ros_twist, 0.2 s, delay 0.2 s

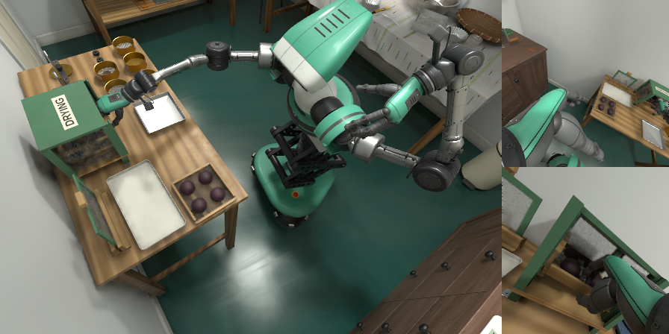R 875 -173 106, 48 6 -88, 87 10 48, 23, tips 15 28 124, 24 65 125, 7 66 126, -10 42 59, -21 39 55. L 244 286 432, 45 -63 -63, -66 -72 24, 96, tips 15 12 123, 21 -106 124, 4 -106 125, -13 -107 122, -28 -104 102. Base. Camera 699 576 891, -27 -43 -86, -91 41 8

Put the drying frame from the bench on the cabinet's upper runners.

right_twist: {linear: {x: -0.047, y: -0.011, z: 0.072}, angular: {x: 0.00, y: 0.00, z: 0.00}}
right_gripper: {position: 0.022}
right_thumb: {thumb_x: -0.003, thumb_y: 0.008, thumb_z: 0.002}
right_index: {index_x: 0.000, index_y: 0.000, index_z: 0.000}
right_middle: {middle_x: 0.000, middle_y: 0.000, middle_z: 0.000}
right_ring: {ring_x: 0.000, ring_y: -0.001, ring_z: 0.006}
right_little: {little_x: 0.000, little_y: 0.000, little_z: 0.000}
left_twist: {linear: {x: 0.000, y: 0.000, z: 0.000}, angular: {x: 0.00, y: 0.00, z: 0.00}}
left_gripper: {position: 0.096}
left_thumb: {thumb_x: 0.000, thumb_y: 0.000, thumb_z: 0.000}
left_index: {index_x: 0.000, index_y: 0.000, index_z: 0.000}
left_middle: {middle_x: 0.000, middle_y: 0.000, middle_z: 0.000}
left_ring: {ring_x: 0.000, ring_y: 0.000, ring_z: 0.000}
left_little: {little_x: 0.000, little_y: 0.000, little_z: 0.000}
cmd_vel: {linear: {x: 0.000, y: 0.000}, angular: {z: 0.00}}
